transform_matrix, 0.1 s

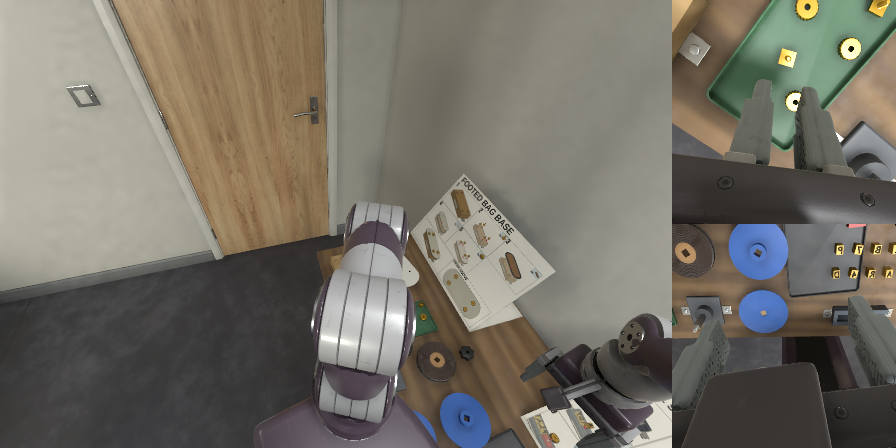R 349 33 341, 0 0 -100, 0 -100 0, 94. L 248 380 74, 28 9 -96, 32 -95 0, 21. Base. Head 65 46. Camera -25 75 890, 29 62 -72, 90 -43 0
right matrix: 1.000 0.000 -0.001 0.349 0.000 -1.000 -0.002 0.033 -0.001 0.002 -1.000 0.341; gripper: 0.094
left matrix: 0.905 0.325 0.276 0.248 0.311 -0.946 0.094 0.380 0.291 0.001 -0.957 0.074; gripper: 0.021
base: 0.000 0.000 0.000
head: 1.130 0.807

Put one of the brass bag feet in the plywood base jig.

right matrix: 1.000 0.000 -0.001 0.349 0.000 -1.000 -0.001 0.033 -0.001 0.001 -1.000 0.341
left matrix: 0.905 0.324 0.276 0.256 0.310 -0.946 0.093 0.382 0.291 0.001 -0.957 0.063
